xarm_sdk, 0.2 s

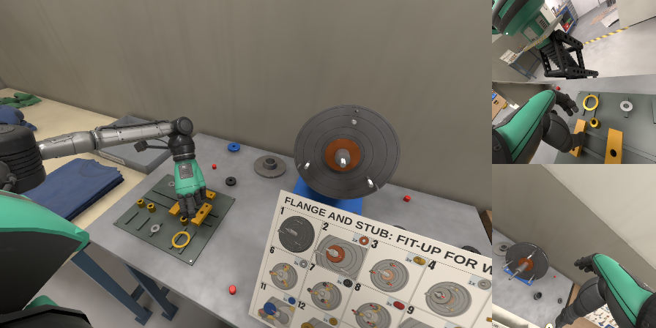R 473 -151 594, 0 0 -100, 100 0 0, 96, tips 15 -12 123, 21 106 124, 4 106 125, -13 107 122, -28 104 102. L 362 358 75, -4 1 -100, 73 68 -2, 40, tips 15 -20 124, 23 -74 125, 6 -74 125, -10 -40 66, -21 -39 60. Base. Head 26 39. Camera 89 37 563, 68 33 -65, 43 -90 -1
right.set_servo_cartesian([473.4, -150.9, 594.0, -180.0, 0.0, 90.0])
right.set_gripper_position(850)
right.move_thumb(14.9, -12.0, 123.1)
right.move_index(21.1, 105.6, 124.2)
right.move_middle(3.9, 106.3, 125.3)
right.move_ring(-12.5, 106.7, 121.6)
right.move_little(-28.1, 104.4, 102.2)
left.set_servo_cartesian([361.5, 357.7, 75.1, -178.9, -2.0, 132.9])
left.set_gripper_position(352)
left.move_thumb(15.0, -19.5, 124.2)
left.move_index(23.3, -74.1, 125.3)
left.move_middle(5.9, -74.4, 125.2)
left.move_ring(-9.7, -40.2, 66.2)
left.move_little(-21.5, -39.2, 59.6)
base.move(0.0, 0.0, 0.0)
head.move(25.6, 39.2)

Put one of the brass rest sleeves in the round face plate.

left.set_servo_cartesian([356.0, 377.0, 59.8, -180.1, -4.3, 130.5])
left.set_gripper_position(353)
left.move_thumb(14.9, -19.9, 124.5)
left.move_middle(5.9, -73.8, 125.2)
left.move_ring(-9.7, -40.2, 66.3)
left.move_little(-21.1, -38.5, 59.1)
